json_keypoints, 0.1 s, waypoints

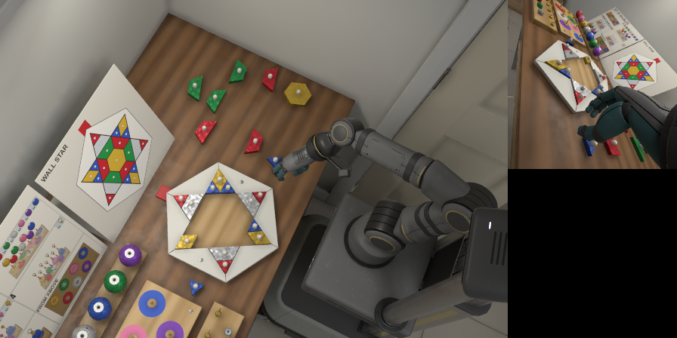R 337 -14 79, 3 2 -100, 77 63 3, 25, tips 13 21 104, 20 57 105, 6 58 105. Base. Camera 324 559 1461, 7 -37 -93, -90 -43 11
{"arm": {"points": [333.5, -16.4, 198.7, 319.4, -28.2, 78.0, 353.9, 0.2, 79.5], "thumb": [12.9, 20.5, 104.4], "index": [19.6, 57.4, 104.8], "middle": [5.6, 58.4, 105.5]}, "base": [0.0, 0.0, 0.000]}

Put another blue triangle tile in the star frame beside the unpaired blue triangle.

{"arm": {"points": [319.5, -88.3, 192.5, 301.4, -99.0, 72.2, 340.3, -76.2, 72.7], "thumb": [13.0, 19.8, 104.4], "middle": [5.6, 58.6, 105.2]}, "base": [-0.6, 0.2, 0.000]}
